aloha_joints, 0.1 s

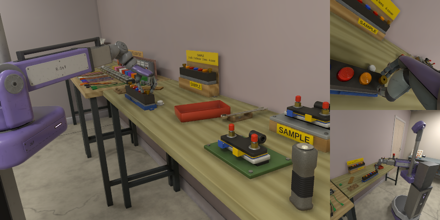R joints -69 93 103 -32 -75 62, 361 580 92, 0 -1 -100, 98 18 -1, 29, tips 15 25 122, 24 69 123, 6 70 123, -8 31 74, -17 31 65. Torso joints 668. Base. Camera 671 -712 387, -17 94 -29, 99 15 -8
[-1.211, 1.619, 0.103, -0.563, -1.302, 1.088, 0.32, 0.015, 0.025, 0.122, 0.024, 0.069, 0.123, 0.006, 0.070, 0.123, -0.008, 0.031, 0.074, -0.017, 0.031, 0.065, 0.668, 0.000, 0.000, 0.000]

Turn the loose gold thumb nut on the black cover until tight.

[-1.128, 1.622, 0.071, -0.298, -1.050, 0.515, 0.32, 0.015, 0.025, 0.122, 0.023, 0.069, 0.123, 0.006, 0.069, 0.123, -0.009, 0.031, 0.076, -0.017, 0.031, 0.068, 0.668, 0.000, 0.000, 0.000]
